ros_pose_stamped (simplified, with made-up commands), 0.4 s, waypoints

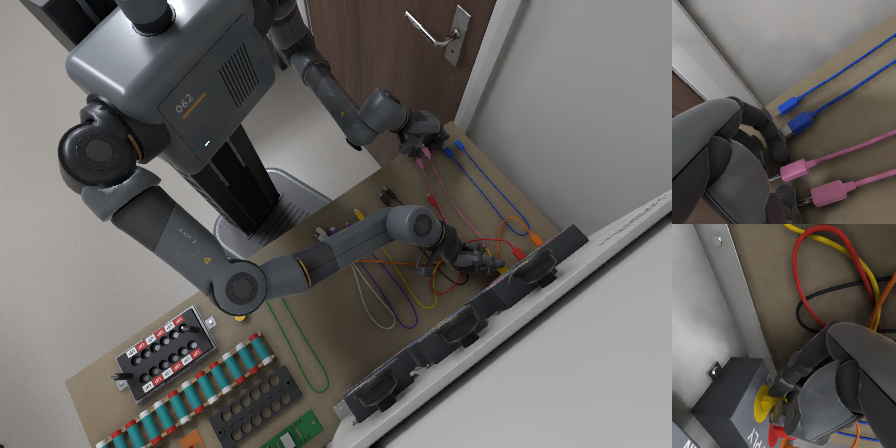R 702 85 59, 93 36 -1, -1 0 -100, 2, tips 15 37 123, 24 55 125, 6 56 125, -14 43 56. L 424 280 -1, 14 -7 -99, -46 -89 0, 12, tips 17 -27 108, 26 -66 109, 6 -44 75, -13 -40 67. Base. Camera 587 -228 911, -25 23 -94, 82 57 -8
right_pose: {position: {x: 0.7018, y: 0.0848, z: 0.0587}, orientation: {x: -0.586, y: 0.403, z: -0.398, w: 0.579}}
right_gripper: {position: 0.0018}
right_thumb: {thumb_x: 0.0148, thumb_y: 0.0371, thumb_z: 0.1228}
right_index: {index_x: 0.0242, index_y: 0.0552, index_z: 0.1254}
right_middle: {middle_x: 0.0056, middle_y: 0.0556, middle_z: 0.1249}
right_ring: {ring_x: -0.0136, ring_y: 0.0432, ring_z: 0.0563}
left_pose: {position: {x: 0.4241, y: 0.2799, z: -0.0012}, orientation: {x: 0.968, y: -0.239, z: 0.077, w: 0.018}}
left_gripper: {position: 0.0117}
left_thumb: {thumb_x: 0.0168, thumb_y: -0.0268, thumb_z: 0.1075}
left_index: {index_x: 0.0257, index_y: -0.0663, index_z: 0.1087}
left_middle: {middle_x: 0.0056, middle_y: -0.0437, middle_z: 0.0753}
left_ring: {ring_x: -0.0131, ring_y: -0.0403, ring_z: 0.0671}
base: {forward: 0.0000, left: 0.0000, turn_left: 0.000}

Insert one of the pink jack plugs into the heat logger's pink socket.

right_pose: {position: {x: 0.7001, y: 0.0870, z: 0.0585}, orientation: {x: -0.586, y: 0.402, z: -0.398, w: 0.580}}
right_gripper: {position: 0.0000}
right_thumb: {thumb_x: 0.0198, thumb_y: 0.0610, thumb_z: 0.1114}
right_index: {index_x: 0.0232, index_y: 0.0442, index_z: 0.1194}
right_middle: {middle_x: 0.0056, middle_y: 0.0456, middle_z: 0.1179}
right_ring: {ring_x: -0.0136, ring_y: 0.0412, ring_z: 0.0603}
left_pose: {position: {x: 0.4247, y: 0.2798, z: -0.0035}, orientation: {x: 0.969, y: -0.234, z: 0.077, w: 0.017}}
left_gripper: {position: 0.0055}
left_thumb: {thumb_x: 0.0177, thumb_y: -0.0308, thumb_z: 0.1075}
left_index: {index_x: 0.0257, index_y: -0.0613, index_z: 0.1087}
left_middle: {middle_x: 0.0056, middle_y: -0.0440, middle_z: 0.0748}
left_ring: {ring_x: -0.0131, ring_y: -0.0396, ring_z: 0.0666}
